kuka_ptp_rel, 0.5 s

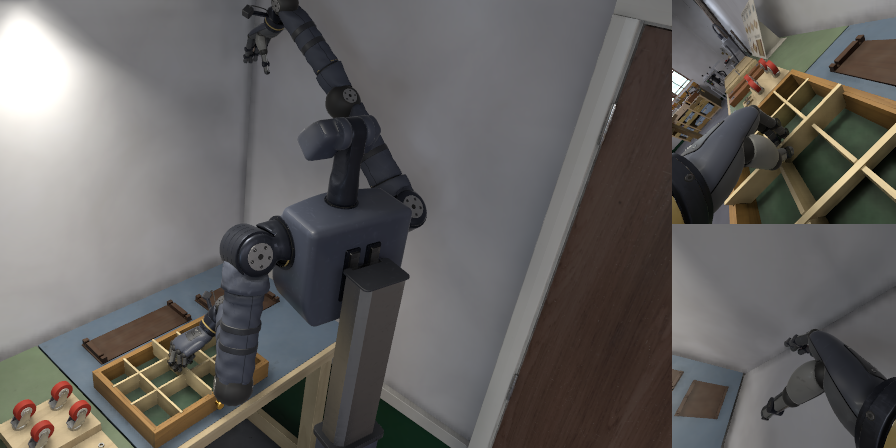R joints 134 -7 -96 10 -82 96 -164, 629 -84 815, 0 0 -100, 100 0 0, 96, tips 15 -12 123, 21 106 124, 4 106 125, -13 107 122, -28 104 102. L joints -15 12 -22 110 -39 -106 105, 308 286 67, 2 14 -99, -5 -99 -14, 0, tips 16 -41 124, 23 -59 126, 4 -54 124, -9 -33 67, -20 -33 62. Torso joints 925. Base. Camera -917 795 1301, 68 -55 -49, -57 -81 12

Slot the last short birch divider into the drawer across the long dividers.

R: PTP_REL {A1 0.02, A2 0.07, A3 0.01, A4 0.14, A5 0.00, A6 0.00, A7 0.07}
L: PTP_REL {A1 -0.02, A2 -0.43, A3 0.14, A4 -2.45, A5 -0.09, A6 1.94, A7 1.62}
L: GRIP(0.0)
